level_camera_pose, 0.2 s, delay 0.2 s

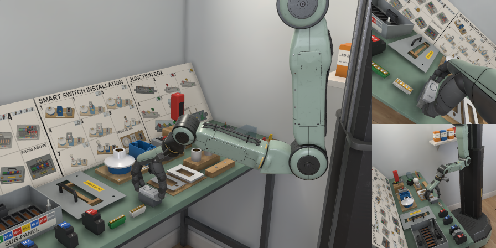R -101 667 1186, -1 100 1, -76 -2 65, 78, tips 20 8 149, 31 105 150, 8 104 149, -13 49 80. Base. Camera 1518, 1 35 94, 100 -2 0
R475667547499600501424498565078t500500500i500500500m500500500r500500500 B500500500

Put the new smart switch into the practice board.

R475666547499600501424499565055t500510500i500490500m500490500r500500499
